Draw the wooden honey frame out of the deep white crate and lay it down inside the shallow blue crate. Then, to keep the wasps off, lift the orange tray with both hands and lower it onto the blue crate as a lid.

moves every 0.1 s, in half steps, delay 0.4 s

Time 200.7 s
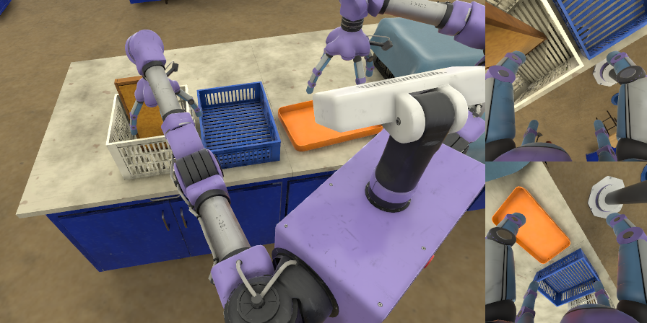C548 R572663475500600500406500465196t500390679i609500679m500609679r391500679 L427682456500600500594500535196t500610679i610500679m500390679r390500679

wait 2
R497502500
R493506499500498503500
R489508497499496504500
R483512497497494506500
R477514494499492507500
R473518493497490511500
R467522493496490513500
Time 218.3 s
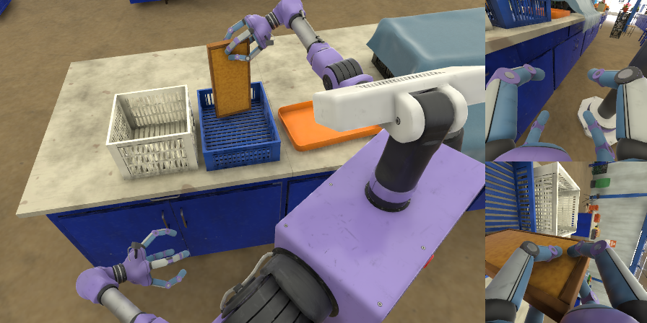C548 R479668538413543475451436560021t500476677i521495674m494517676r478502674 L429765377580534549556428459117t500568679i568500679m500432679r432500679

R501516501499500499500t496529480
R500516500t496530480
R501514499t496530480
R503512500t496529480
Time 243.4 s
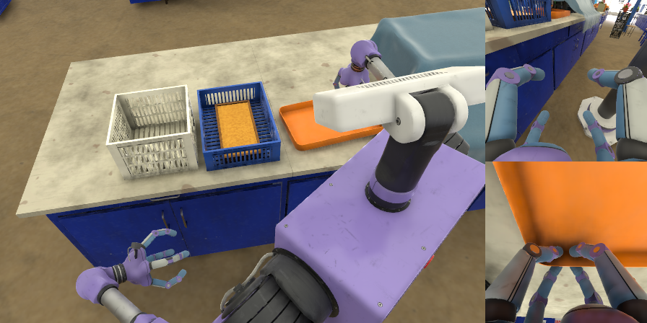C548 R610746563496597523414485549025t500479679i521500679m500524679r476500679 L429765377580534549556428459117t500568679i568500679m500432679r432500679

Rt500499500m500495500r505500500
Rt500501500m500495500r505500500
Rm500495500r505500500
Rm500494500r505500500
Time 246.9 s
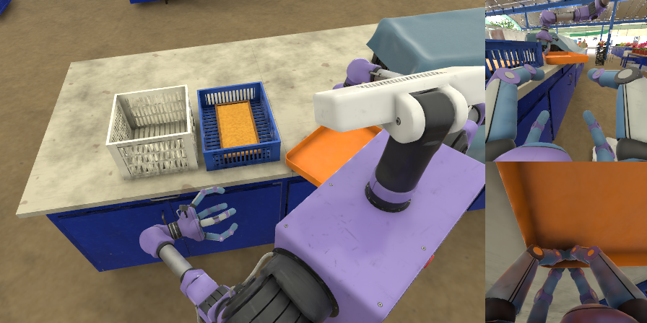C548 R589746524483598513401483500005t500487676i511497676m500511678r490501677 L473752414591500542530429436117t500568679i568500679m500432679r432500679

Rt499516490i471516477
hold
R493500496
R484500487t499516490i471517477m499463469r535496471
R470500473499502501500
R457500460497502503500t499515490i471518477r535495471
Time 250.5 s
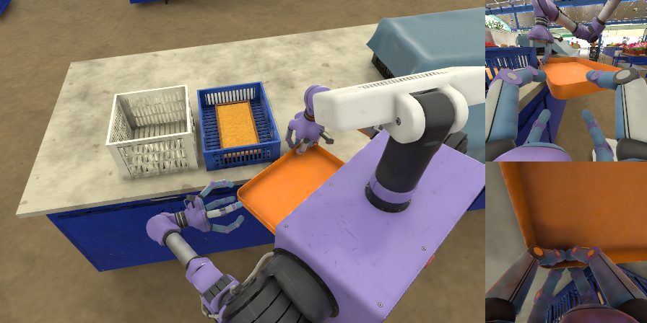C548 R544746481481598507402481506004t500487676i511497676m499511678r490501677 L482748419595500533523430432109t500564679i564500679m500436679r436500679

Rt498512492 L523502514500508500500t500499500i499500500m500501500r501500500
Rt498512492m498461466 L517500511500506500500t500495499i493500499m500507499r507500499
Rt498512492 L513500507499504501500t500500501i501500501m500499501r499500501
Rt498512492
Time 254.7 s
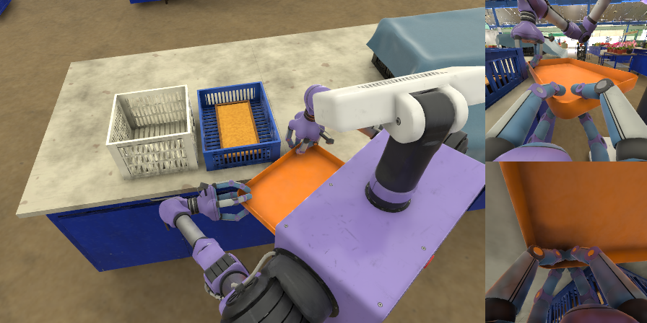C548 R544746481481598507402480506004t500487676i511497676m499511677r490501677 L491748424598501520515430430040t500524676i513505677m498464678r463498678

Rt496510494i475519481 L499500499501500496500i492490496
Rt496510494
Rt496510494m497460463
Rt496510494 L497498500i492489495m503519491r519505492
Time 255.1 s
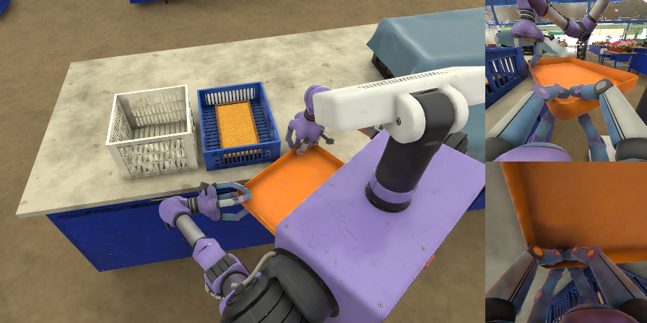C548 R544746481481598507402480506004t500487676i511497676m499511677r490501677 L491748424598502520516430430038t500522675i510505676m497465678r465497677

R499494501t496510494 L497492500499500496500
R497482500501502504500t496510494 L494480500496500493500
R496460499506502506500t496511494 L490460501491500489500t499496498i493488496m504520490r519507491
R494442497507504504500t496511494 L486442503489498486500
R490424499508504506500t496511494 L483428503486498483500t499497499i491487495r518510492
R489416497510504507500t496511494 L482420501483498480500t499497499i489486494
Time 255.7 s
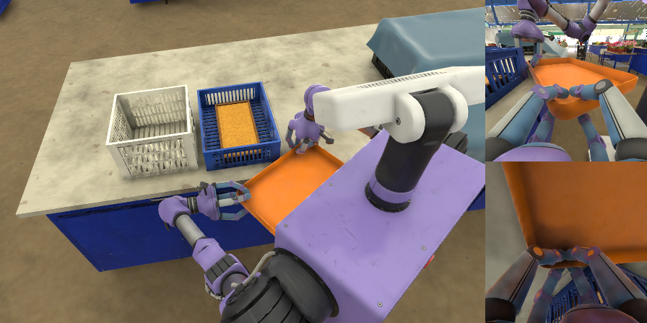C548 R544744481480598508402480506004t500487676i511497676m499511677r490501677 L491746424598501520515429431037t500521675i511505675m497466678r465496677

R489412497511504506500t496510494m498459463 L483414503480498480500
R487412496511504506500t496510494r537494469 L480416503480498480500t499498499i488486493r517513492
R487420499511506506500t496510494 L480422503480498480500t499498500i487485493
R490432499510506507500t496510494i475520481r538493468 L484434501482498482500t499499499r517515492
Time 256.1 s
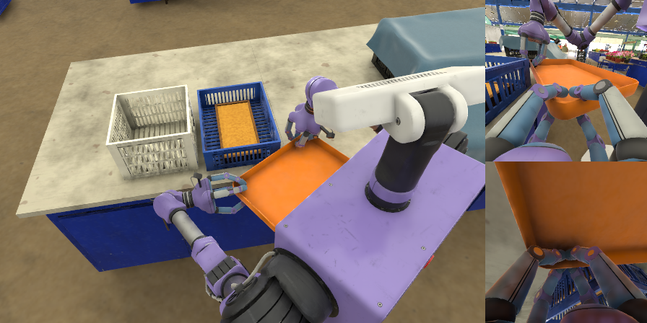C548 R542730480478597514403477507005t500487676i512497676m498511678r489501677 L488732425598496521510422438035t500521674i513505676m497466677r466494676

R492450500508504506500t496510494 L490454501486498486500t499499500i486484492r517516493
R494468500t496510494m500457461 L493472501490498487500t499499499i485483491
R496484501t496510494r539492467 L494486500t499499500m503517492r517517493
R496492501t496510494i476520481m501457461 Lt499498500
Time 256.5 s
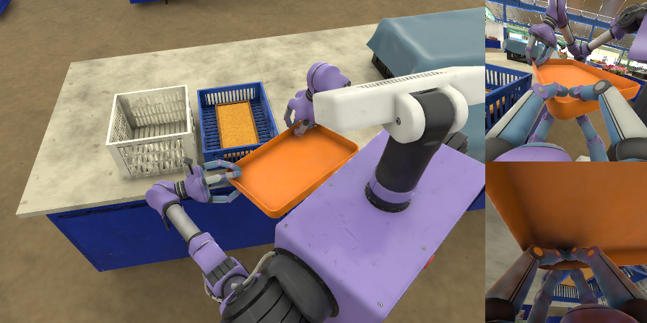C548 R540714479477595520404475508006t500487676i512497676m497512678r487502678 L484715426597491522504415448034t500520674i514507677m498467677r466493676

Rt496510494 Lt499498500i484482491r516517493
Rt496510494 Lt499498499i484482490
R494498503t496510494i476520482 Lt499498498
R489496509504498504500t496510494r540492466 L496502499t499498498
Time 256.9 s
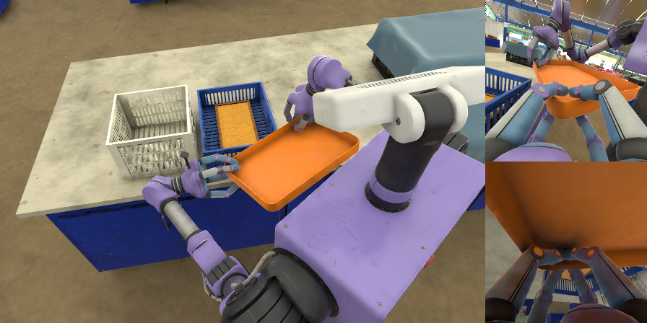C548 R540710479477595521404475508006t500487676i511497676m496512678r487502678 L484711426597489522502414450034t500521675i515508677m498468677r466493676

R479496516504496504500t496510494m502457461 L492502500496494493500t499498499
R466494526507492504500t496510494 L486500503497492492500t499498499
R453494535507488504500t496510494 L482498504497490492500t499498499
R439494544506482503500t496510494m502457460 L479498507499490493500t499498499m504518491
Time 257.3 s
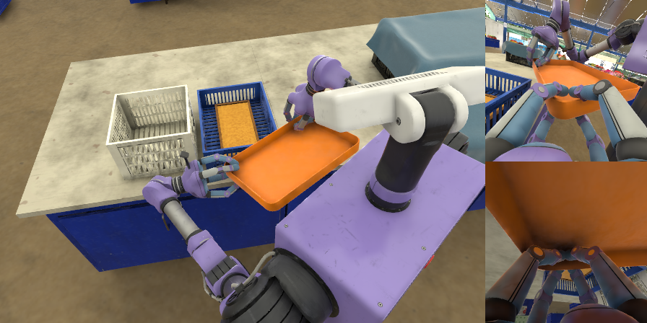C548 R539710479477595521404475508006t500487676i511497676m497512678r487502678 L484711426597489522501414450034t500521674i514508676m498468677r466493676

R428492550506480503500t496510493 L479498507501490493500t499498499
R421492551508478503500t496510493 L477496509501488493500t499498499r516517493
R421490551508476503500t500519486i469502476m503463471r537498471 L482496510503488492500t499498499i485481492m504517492
R422488550508476503500i469503476 L483496511503490492500t499497499
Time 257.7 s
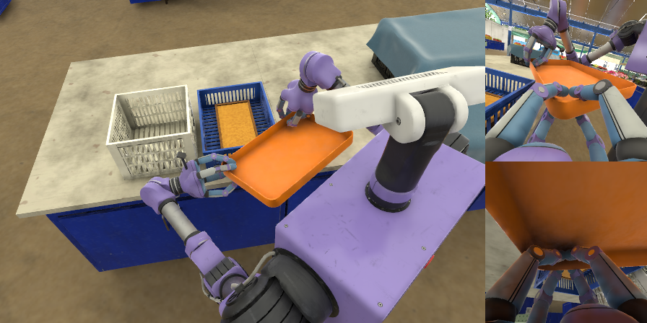C548 R530709486475595519403475498006t500487676i512497676m497512678r487502678 L480711427596488527504415448034t500521674i513508676m498468676r466493676

R422488550508478503500 L487496513501490493500t499496499
R419490547508476503500m503463470 L489496514501490493500t499496498m505516493
R418490545508474503500 L492496514501492493500t499495497i488481493
R418490545508474503500 L492494517503492494500t499495497i489482494
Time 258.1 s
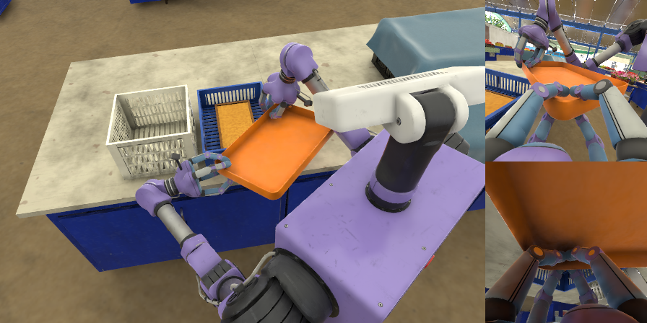C548 R514708497472595515405475479004t500489674i511498675m497513679r487503678 L476710430593486534508418444035t500522675i512509675m498468675r468492676

R418490543508474503500 L493492518504492496500t499495497
R417490541510474504500 L496494521506492494500t499494497i492484495m507516493
R415490543510474504500t500517488i470504477m504462470r538497470 L496494524504492496500t499494497i494485497m508516494
R415490540508472506500 L500494525506492497500
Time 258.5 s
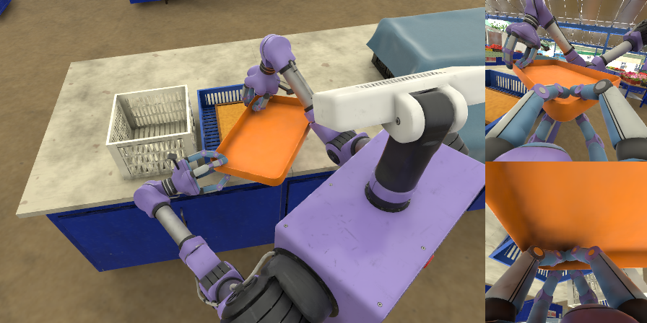C548 R496707507470595511411477461004t500489674i511497675m496513679r487503679 L473709433590486541514419442035t500523675i509506674m496468675r468493676

R414490538510470507500 L503492528507492499500t499494497i495487498
R417492536510472507500r538496470 L504492533506492497500t499493497m509515494
R421492534510474507500i470504478 L504492533506492497500t499493497r512517494
R429496528507476507500 L506498528506492500500t499493496i496489497
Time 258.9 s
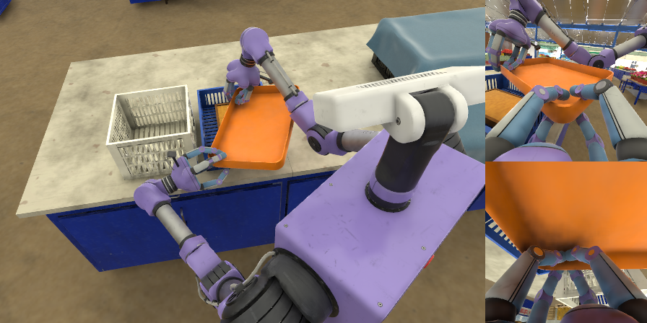C548 R478705515469595507421478443004t500489674i511497675m496513679r487503679 L472707438587486547520422441035t500523676i508503674m496469675r469493676

R442504524507480507500i470505478r538497469 L506504525506494500500t498492496m510514495r511517494
R462516518507488507500 L507516518504496501500t498492496i497491498
R477528511507494507500 L506528511503500503500t498492496i498492499
R487538507 L506538503503502503500t498492496m511514495
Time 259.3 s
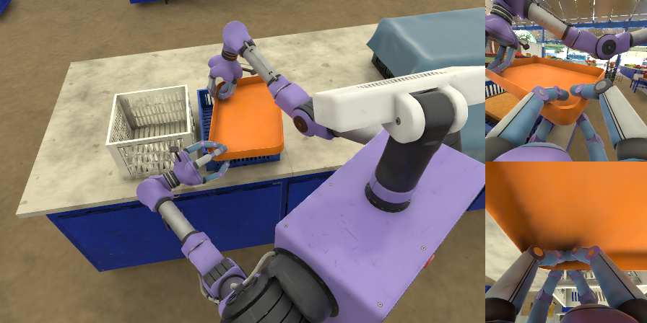C548 R462704521467594502435479427004t500489674i511497675m496513679r487503679 L472706445584488554527424441035t500524676i507501674m496469674r470493676

R494546506503500506500 L504542501503502503500t498492496
R499544504 L504542499503502503500t498491495i498493499
R499540504r538497469 L504538499503504503500t498491495
R499530504 L504528499504504501500t498491495
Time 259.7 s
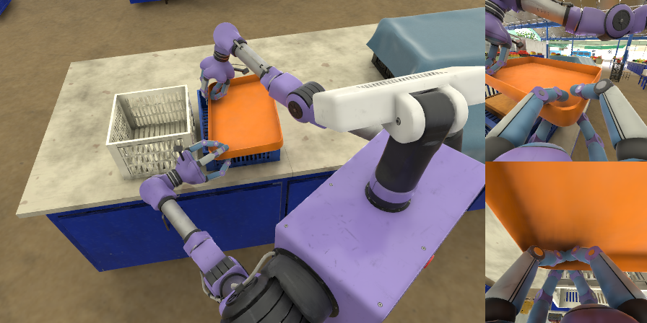C548 R456709523466594502440480422004t500489674i511497675m496513679r487503679 L473712448582491556532425442035t500524676i507500674m496469674r471493675

R499520504 L504520499504504501500t498491495i498494499m512514494
L504510499t498491495
R499506504 Lt498490495m512513495r510517495
Lt498489494r509517495
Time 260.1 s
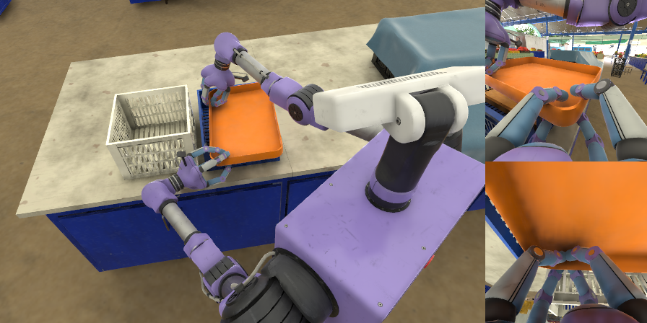C548 R456718523466594502441480422004t500489674i511498675m496512678r487502679 L472720448583495556535426442035t500524676i507500674m496470675r471494675

Lt498489494m513512495
Ri471505478 Lt498491495i497496498m510510496r508514496
Lt499496498i499497499m504504499r503504499
Rm503464471 Lt500501500i501500500m500499500r499500500
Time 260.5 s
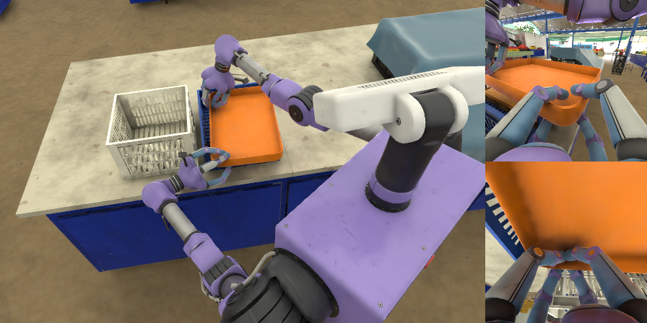C548 R456718523465594502441480422003t500489674i511498675m497512678r487502678 L473720448583497556537427443036t500525676i509502675m496470674r471494675

Lt500502500i503498500m500497500r497501500
Lt500504500i504498500m501496500r495502500
Lt500516500i528497502m503483502r483504502
Lt500525501i548496502m505465504r466505503
Lt500535500i549497502m503465503r465506502
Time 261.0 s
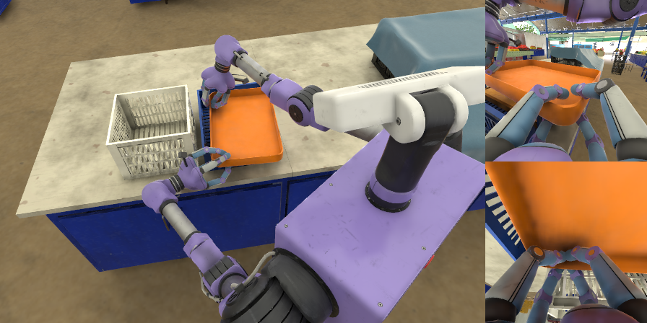C548 R456719523465594502441480422003t500489674i511498675m497512678r487502678 L473720448583497556536427442039t500527677i510505675m495468674r470492675

Lt500526501i530499502m502481502r482504502
Lt500510501i511500502m501497501r498502501
Lt500499501i502500501m502499501
L494500497r503501500
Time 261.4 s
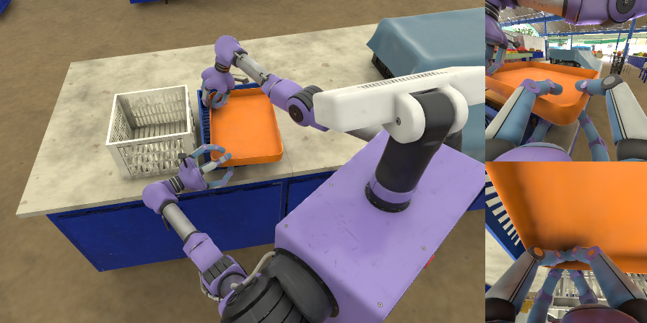C548 R456719524465594502441480422003t500489674i511497675m497511678r487502678 L473721448583495555534427441084t500548678i543501677m499444678r446496678

L486500492t500498500m502499500
L472502483m502499500
L459506473m500502500
Rr538499469 L448506465
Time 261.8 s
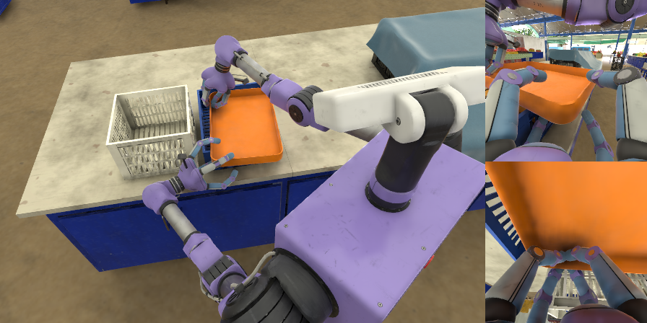C548 R456719524465594502441480422003t500489674i511497675m497511678r487502678 L473721448583494555534427441109t500564679i563500679m499436679r437499679

L445504462
L446504463
L449504466
L460504475
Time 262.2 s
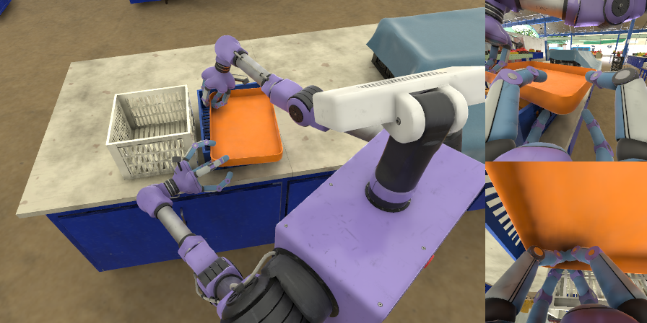C548 R456719524465594502441480422003t500489674i511497675m497511678r487502678 L466721443583494555534427441108t500563679i563500679m500436679r437500679

L475502483
Rm503465472 L487500490
L494500497
hold
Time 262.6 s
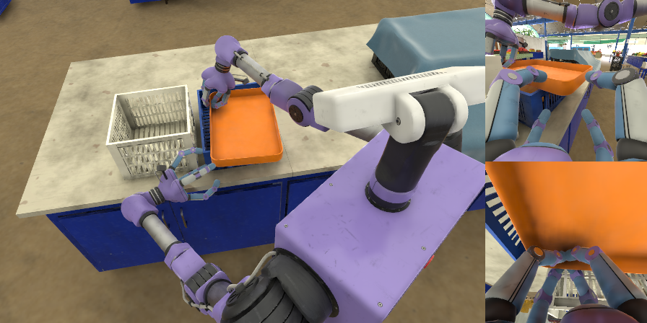C548 R456719524465594502441480422003t500489674i511497675m497511678r487502678 L455722436583494555534427441107t500563679i563500679m500437679r437500679

hold
Rt500515490i475504482m503469477r534499474
Rt500506496i489502494m501486492r515500491
Rt500499500i501500500m500501500r499500500
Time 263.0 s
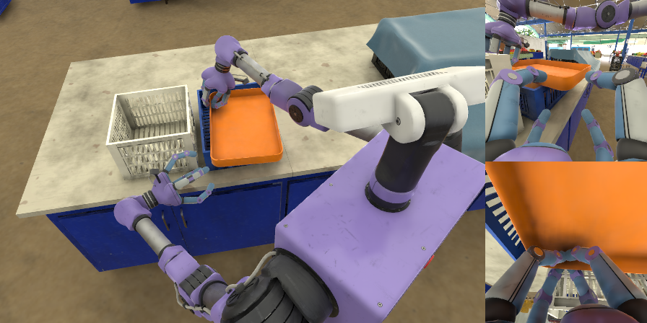C548 R456719524465594502441480422003t500489674i511498675m497512678r487502678 L452722434583494555534427441107t500563679i563500679m500437679r437500679

Rt500497500i503500500m500503500r497500500
Rt500494501i507501501m501510500r491499500
Rt500492503i508501502m502509500
Rt500491504i507502503r493499500
Rt500495503i505501502m502504500
Rt500497502i504501502
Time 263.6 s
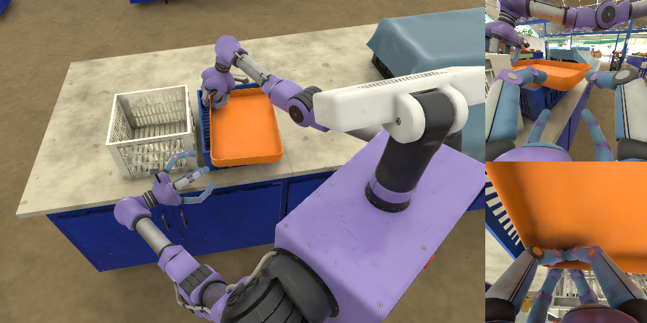C548 R456719524464593503441480422009t500486674i514498675m497515679r484502679 L452722434583494555534427440107t500563679i563500679m500437679r437500679

R500496500t500498501m501501500
R500490500t500495501i506501501m500504500r497499500
R500476500
R501464499t500496500i505500500r496500500
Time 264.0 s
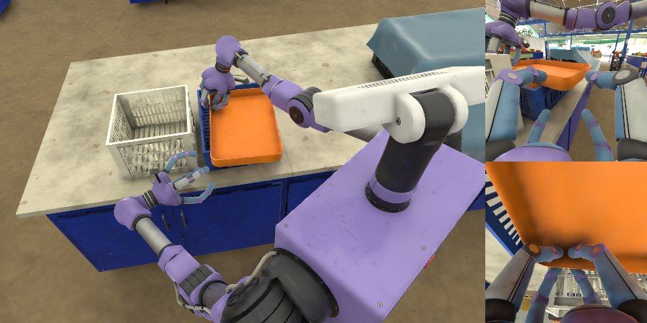C548 R456719524464593503441480422026t500478678i521499678m499523678r477501679 L452722434583494555534427441107t500563679i563500679m500437679r437500679

R510454499499502501500t500494499i507500500m500507500r493500500
R520450497496504501500
R538454493492506503500t500496500
R557458486490506504500
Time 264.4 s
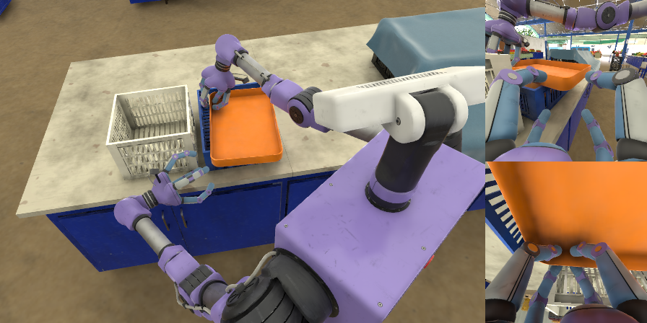C548 R456715524464593503441480422034t500473679i526500679m500526678r474500679 L452722434583494555534427441107t500563679i563500679m500437679r437500679

R578466481490506507500
R589470479492504509500
R595474476493500510500
R595474473494496511500
